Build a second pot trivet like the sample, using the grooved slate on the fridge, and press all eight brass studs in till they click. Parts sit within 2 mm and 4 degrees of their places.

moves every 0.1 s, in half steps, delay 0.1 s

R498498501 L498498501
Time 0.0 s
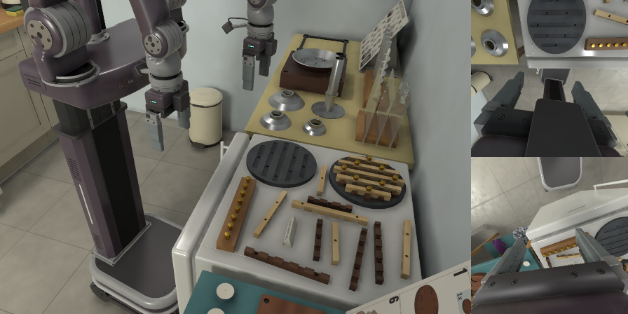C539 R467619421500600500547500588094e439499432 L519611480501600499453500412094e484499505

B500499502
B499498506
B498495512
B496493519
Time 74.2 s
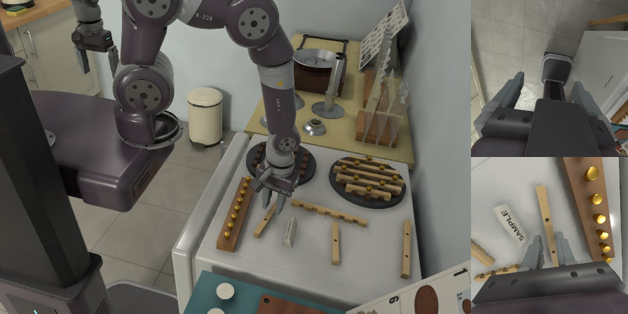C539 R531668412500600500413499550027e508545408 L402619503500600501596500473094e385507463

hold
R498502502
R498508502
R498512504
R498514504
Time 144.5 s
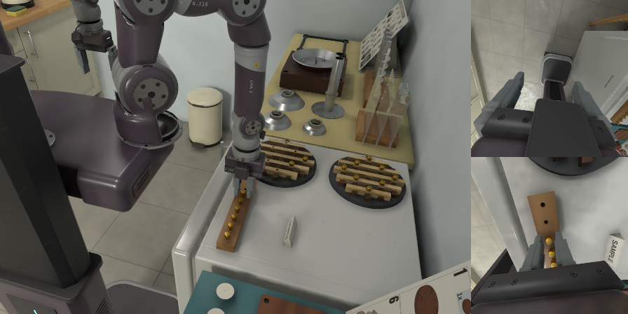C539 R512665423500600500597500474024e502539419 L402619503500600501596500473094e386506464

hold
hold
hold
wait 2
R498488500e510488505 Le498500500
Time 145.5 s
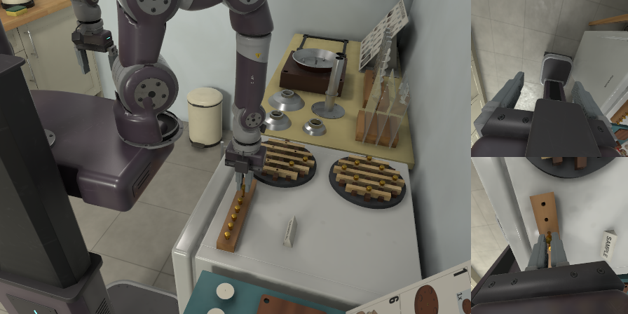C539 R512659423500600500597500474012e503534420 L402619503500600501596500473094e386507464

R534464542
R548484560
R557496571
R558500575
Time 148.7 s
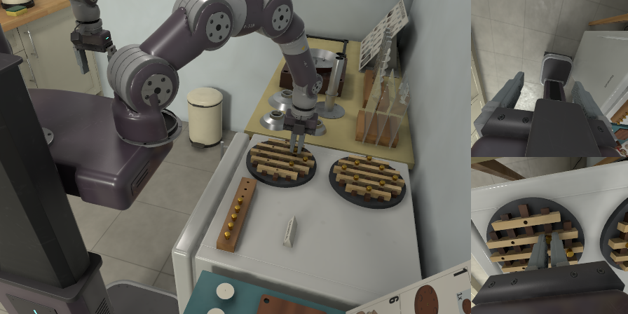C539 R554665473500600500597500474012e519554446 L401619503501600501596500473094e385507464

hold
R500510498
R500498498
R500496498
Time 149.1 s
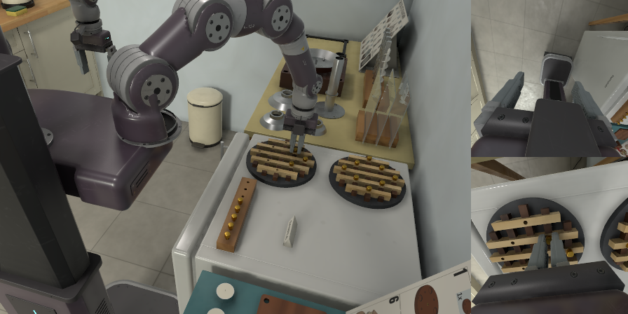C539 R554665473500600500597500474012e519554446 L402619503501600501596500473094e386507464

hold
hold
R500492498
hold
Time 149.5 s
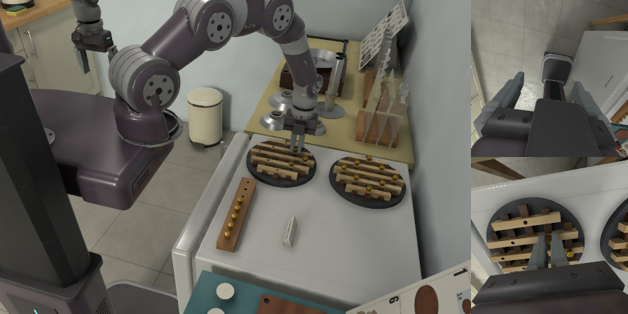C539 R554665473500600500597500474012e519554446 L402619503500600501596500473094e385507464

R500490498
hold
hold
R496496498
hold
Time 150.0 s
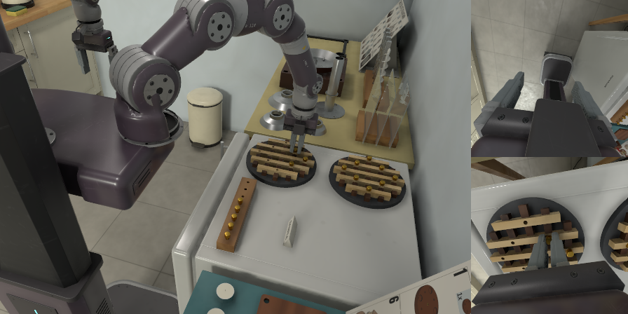C539 R554665473500600500597500474012e519553446 L402619503500600501596500473094e385507464

hold
hold
R498498500
hold
hold
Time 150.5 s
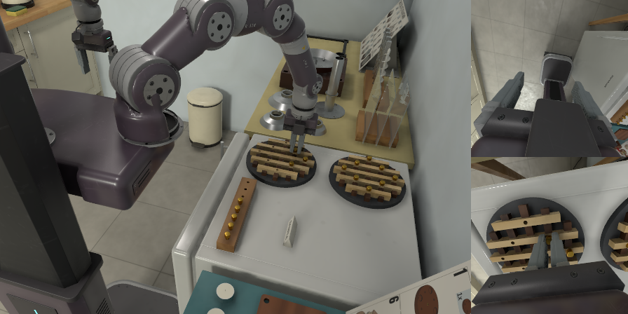C539 R554665473500600500597500474012e519554446 L402619503500600501596500473094e385507464

hold
R498498498500500500512
hold
hold
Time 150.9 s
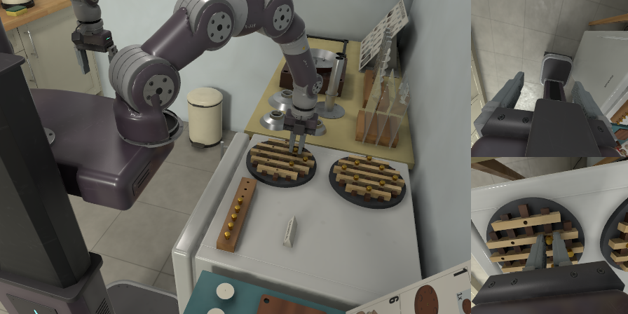C539 R554665473500600500597500474024e519554446 L402619503500600501596500473094e385507464

hold
R496494500
R498482498
R497470494
R488464481
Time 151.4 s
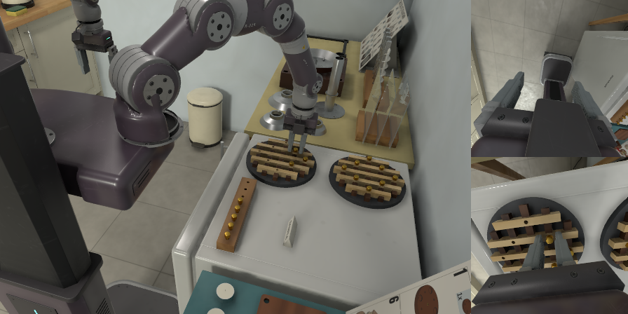C539 R554664473500600500597500474024e519553446 L402619503500600501596500473094e385507464

R473466467
R456476447
R443488429
R434498418
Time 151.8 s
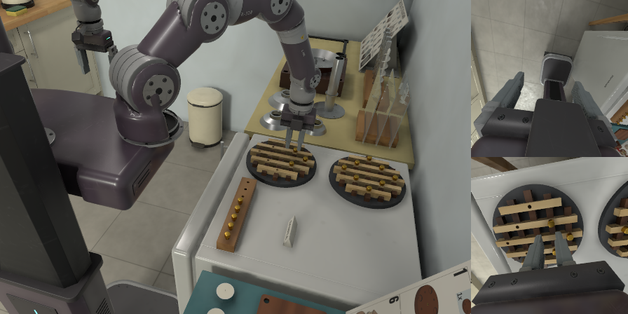C539 R551658468500600500597500474024e517544442 L402619503500600501596500473094e385507464

R433502416
R431504414
R431504414
R431504414
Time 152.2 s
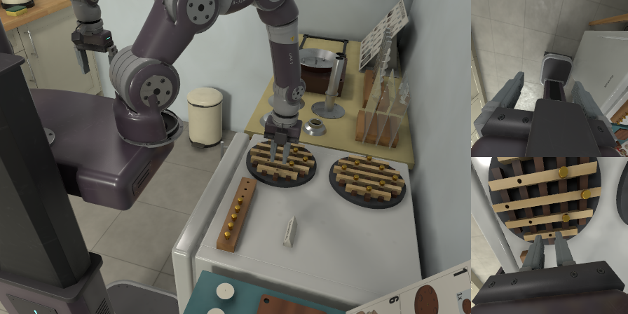C539 R536659449500600500597500474024e514537435 L402619503500600501596500473094e385507464

R431504416
R431504416
R433504416
R436504421
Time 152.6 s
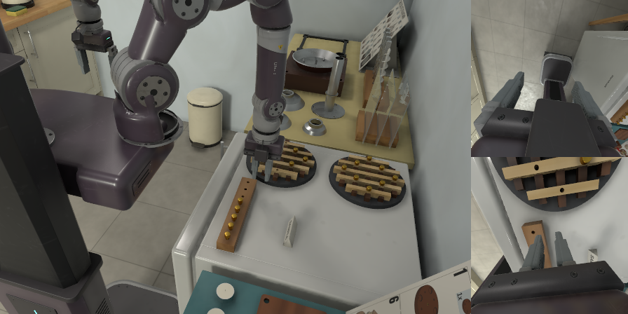C539 R522660432500600500597500474024e513534427 L402619503500600501596500473094e385507464

R443504431
R459502449
R473500469
R488500485
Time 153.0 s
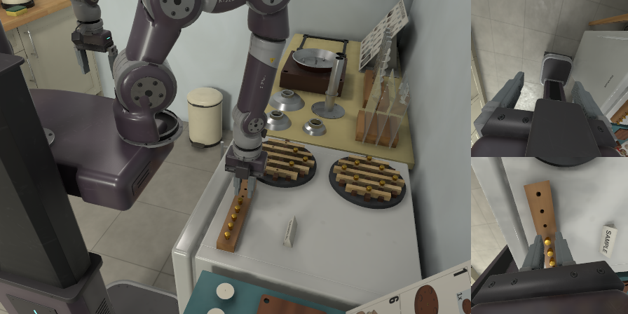C539 R511661418500600501597500474024e514534418 L402619503500600501596500473094e385507464

hold
hold
R498498500
hold
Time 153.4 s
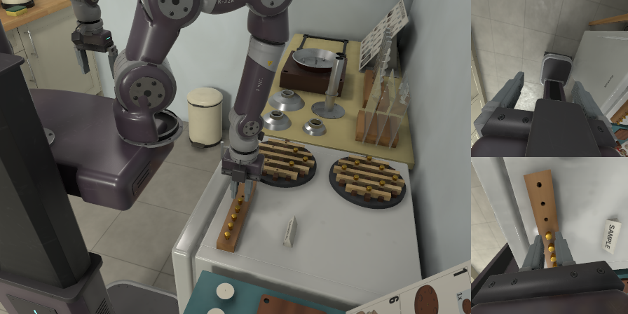C539 R510661416500600500597500474024e514534417 L402619503500600501596500473094e385507464

hold
R498504500
R498510500
R496514498
R496514498500502498500
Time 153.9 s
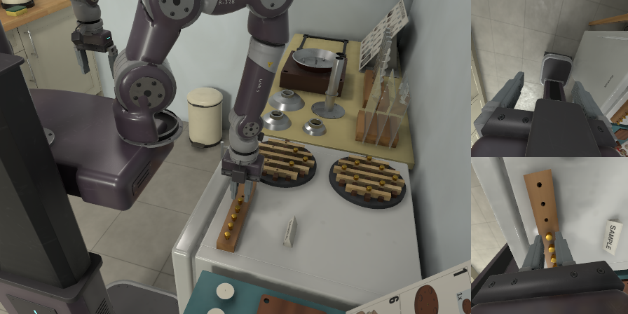C539 R510662416500600500597500474024e514535417 L402619503500600501596500473094e385507464

R498512498
R498508500
R498504500
hold
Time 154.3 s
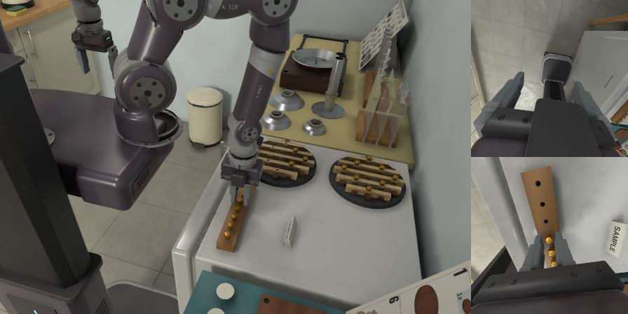C539 R510665416500600500596500473024e516538418 L402619503500600501596500473094e385507464

hold
R498498498500500500476
hold
hold
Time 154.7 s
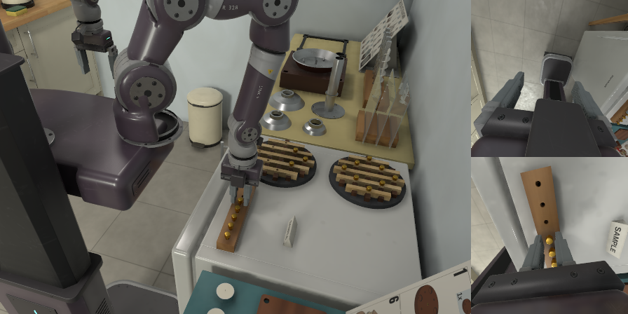C539 R510665416500600500596500473019e516539418 L402619503500600501596500473094e385507464

hold
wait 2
R498488500
R498476500
R500456502
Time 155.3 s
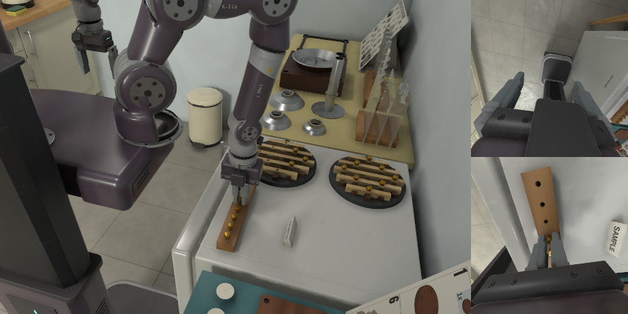C539 R510664416500600500596500473012e516538418 L402619503500600501596500473094e385507464

R503442506
R517448524
R533466546e489468529 Le500500498
R549484566e511488549 Le500500496
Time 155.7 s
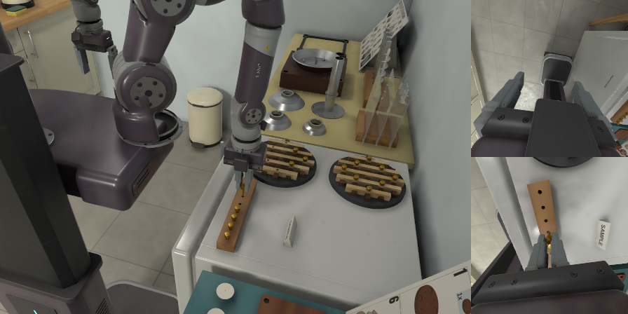C539 R512654419500600500596500473012e510528418 L402619503500600501596500473094e386507464

R558498577e526502559 Le500500496
R558506581e524510557 Le500500498
R556506579e509516545
R558502577e496510522 Le502498502
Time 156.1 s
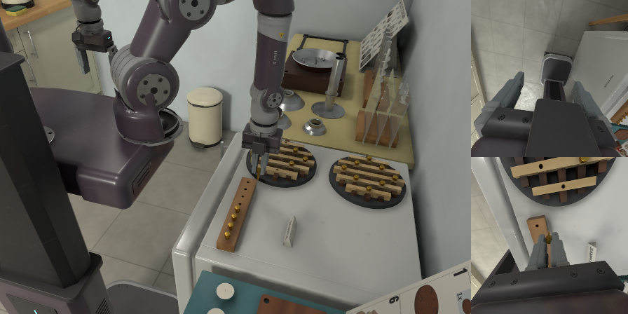C539 R523654435499600500596501473012e514527429 L402619503500600501596500473094e385507464

R556502577e500522534 Le502496502
R545502565
R533504548
R519500524
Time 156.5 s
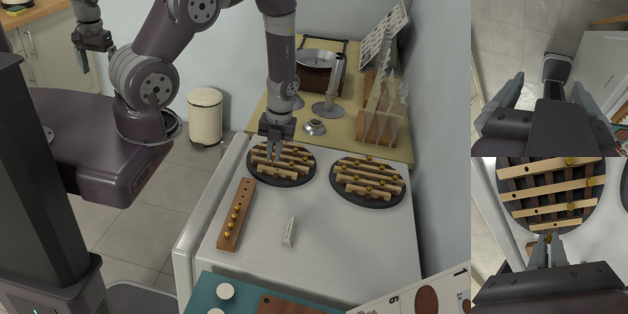C539 R534655450500600499596500473012e514532437 L402619503500600501596500473094e385507464

R505498509
hold
hold
R503504490500498500500
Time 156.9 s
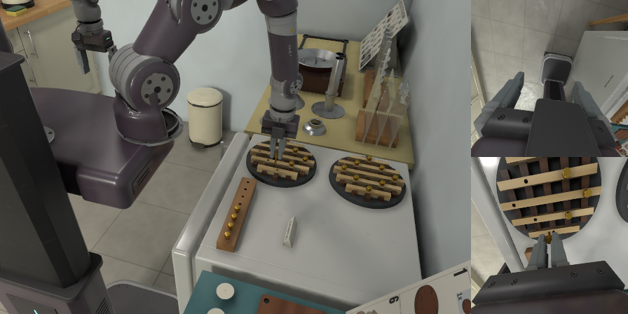C539 R536655452500600500596500473012e514533438 L402619503500600501596500473094e385507464

R508510483
R508516483
R503518488
R499520494
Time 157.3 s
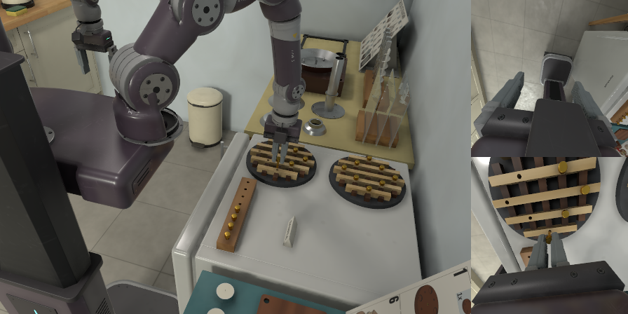C539 R537657450500600500597500474012e516535437 L402619503500600501596500473094e385507464

R498520498
R498520498
R498520498
R496522498
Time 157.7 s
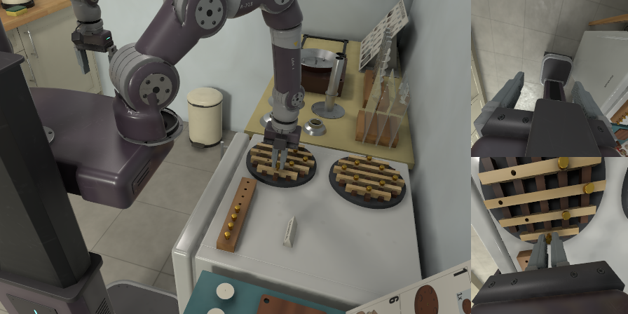C539 R538662449500600500597500474012e518539437 L402619503500600501596500473094e385507464

R498522500
R498520500
R498520498
R498520496
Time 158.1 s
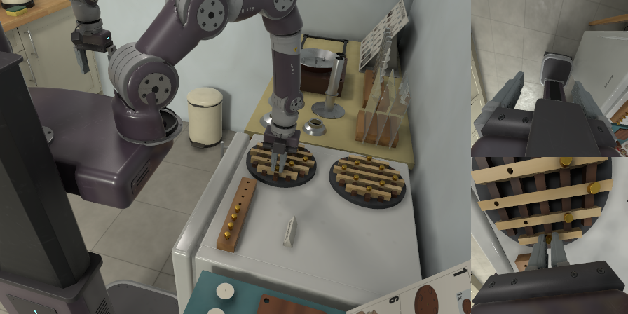C539 R537665450500600500597500474012e519542438 L401619503501600501596500473094e385507464

R498518496
R498504496
R498494496
R498490496
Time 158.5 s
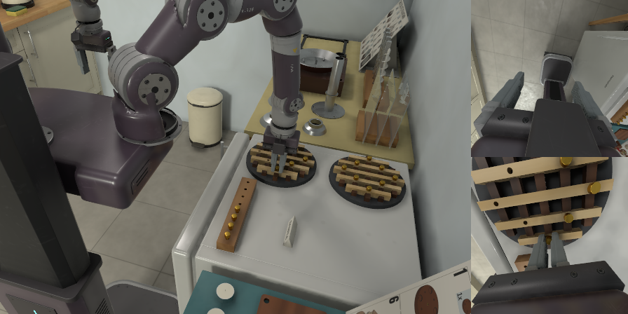C539 R537666450500600500597500474012e519542438 L402619503500600501596500473094e385507464

hold
hold
hold
R496496498
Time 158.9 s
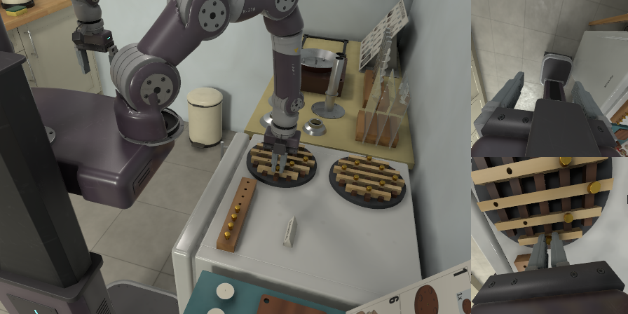C539 R538666449500600500597500474012e519542438 L402619503500600501596500473094e385507464

hold
hold
hold
R498498500
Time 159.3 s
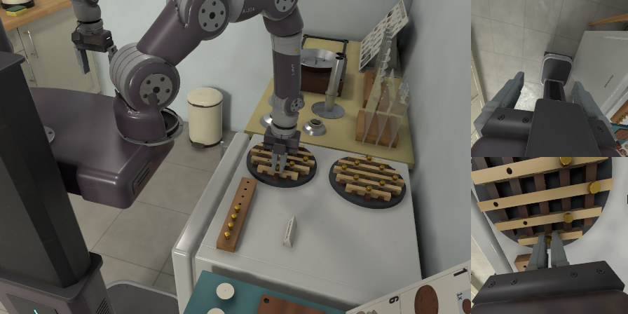C539 R538666449500600500597500474012e519542438 L402619503500600501596500473094e385507464

hold
hold
hold
R498498498500500500512
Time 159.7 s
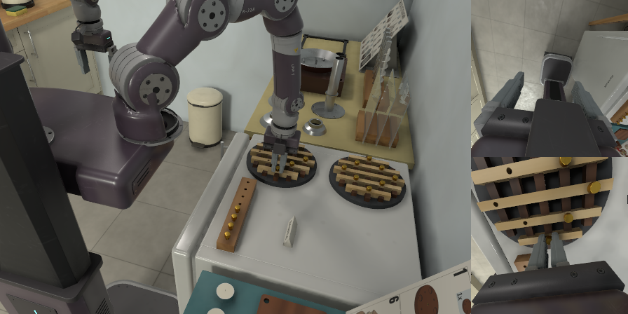C539 R538666449500600500597500474012e519542438 L402619503500600501596500473094e385507464

hold
hold
R496488500
R496474498
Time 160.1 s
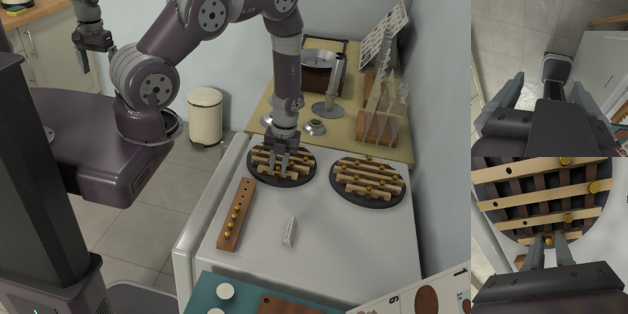C539 R538666449500600500597500474024e519542438 L402619503500600501596500473094e385507464

R489466489
R481464476
R465470454
R451484434
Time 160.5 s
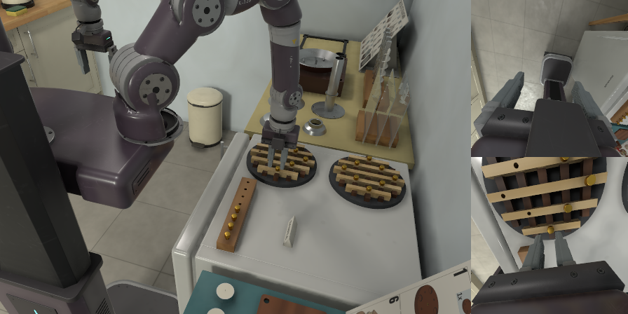C539 R535659446500600500597500474024e517536436 L402619503500600501596500473094e385507464

R442496421
R437504413e510492461 Le500500498
R433506410e517500454
R431508410e518506448
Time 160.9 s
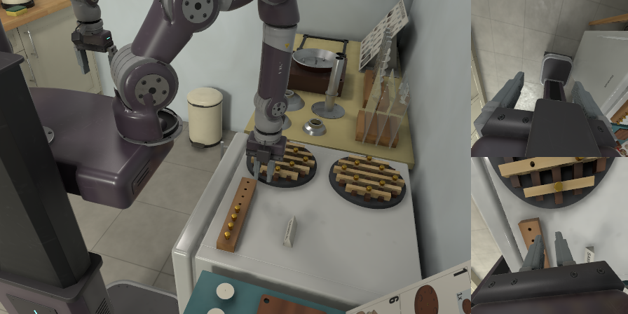C539 R523659430500600500597500474024e517532428 L402619503500600501596500473094e385507464

R435506414e516512443
R440506421e516516441
R451504436e512516447
R465504456e508512461
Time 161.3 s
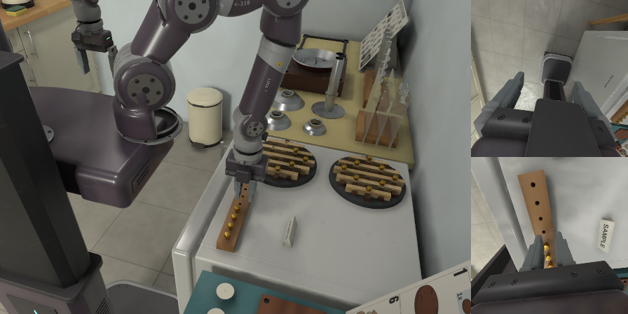C539 R511661413500600501597500474024e521534416 L402619503500600501596500473094e386507464

R481502476e504508478
Re503504492
hold
R498498500
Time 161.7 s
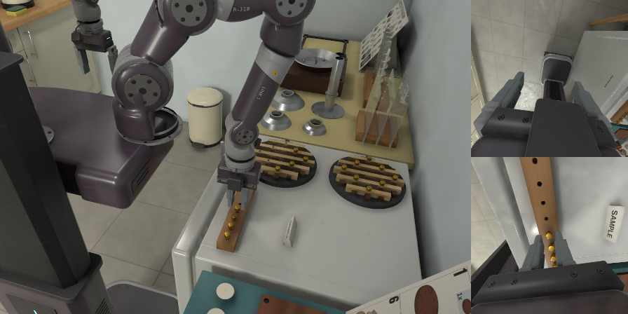C539 R508661408500600500597500474024e522536411 L402619503500600501596500473094e386507464

hold
R498502498
R498506498
R498512500
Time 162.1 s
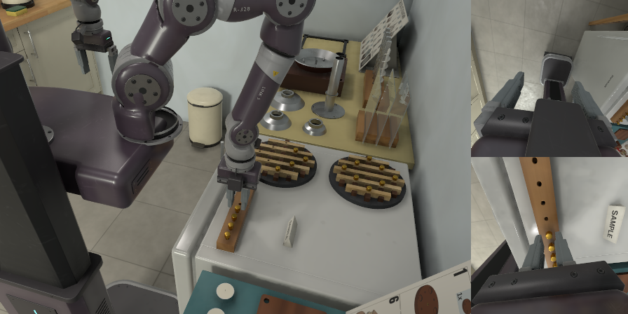C539 R508661408500600500597500474024e522536411 L402619503500600501596500473094e386507464

R498516500
R498514500
R498510500
R500506500
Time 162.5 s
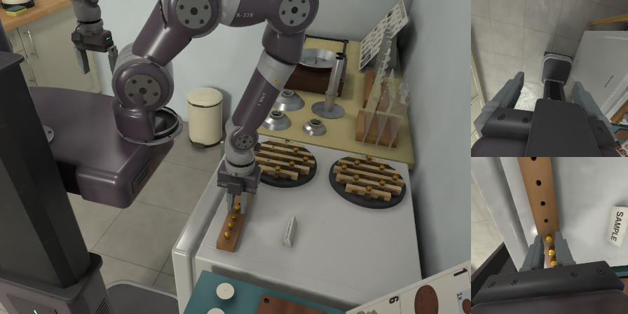C539 R508664408500600500597500474024e524540411 L402619503500600501596500473094e386507464

hold
hold
R496498500500500500476
hold
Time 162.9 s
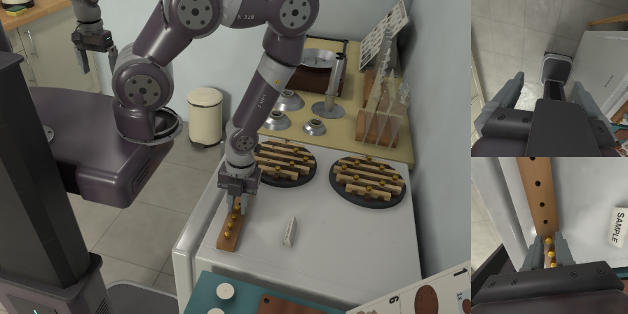C539 R508665408500600500597500474024e524541411 L402619503500600501596500473094e386507464

hold
R498498498
hold
hold
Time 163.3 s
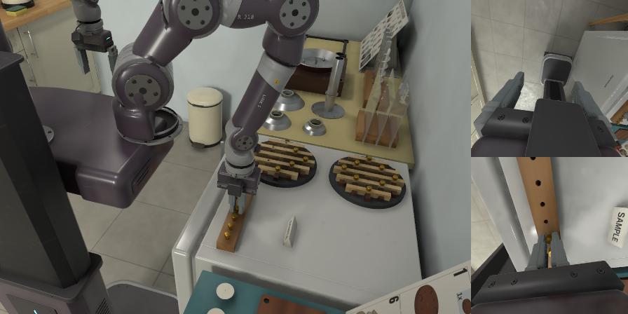C539 R508665408500600500597500474012e524541411 L402619503500600501596500473094e386507464

R498496500 Le497506492
R498486500
R498474500
R500452504
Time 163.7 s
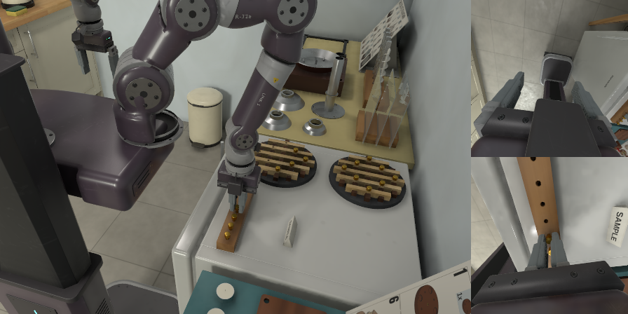C539 R508664408500600500597500474012e523539411 L402619503500600501596500473094e385508463

R505440513
R518448538
R531468566
R543488587
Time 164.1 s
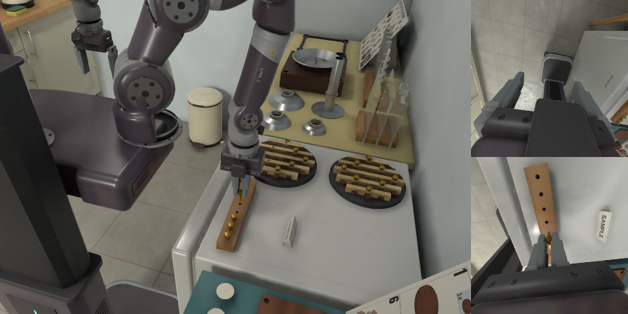C539 R510654414500600500597500474012e517528414 L402619503500600501596500473094e385507463

R550498598
R553502602
R553502602
R551502602
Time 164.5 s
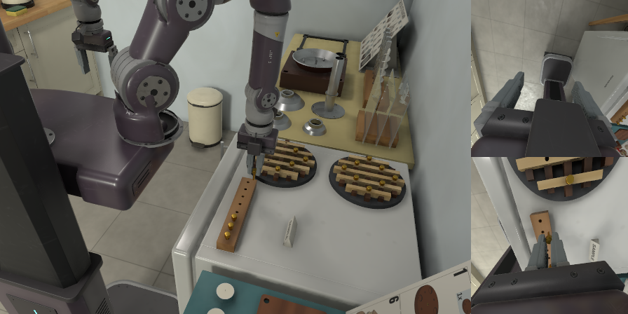C539 R519653432500600500597500474012e513526429 L402619503500600501596500473094e385507463

R553500604
R551502604
R551502604
R551502604
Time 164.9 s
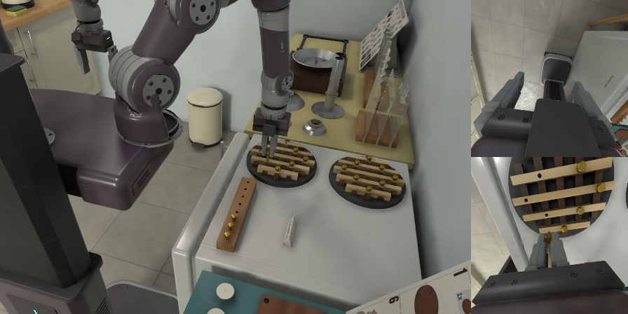C539 R531654456500600499597500474012e511531440 L402619503500600501596500473094e385507463

R551502604
R551502602
R548502596
R538502577
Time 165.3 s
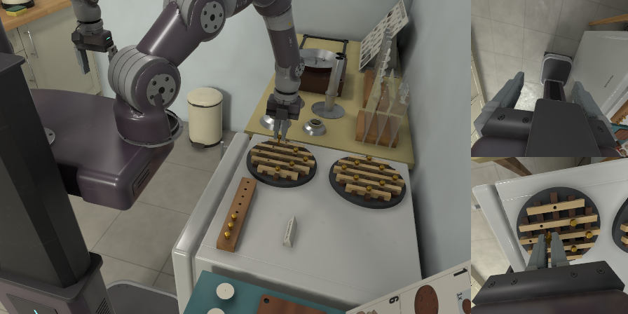C539 R542654477500600499597500474012e512539449 L402619503500600501596500473094e385507463

R526502553
R513500526
R503498508
hold
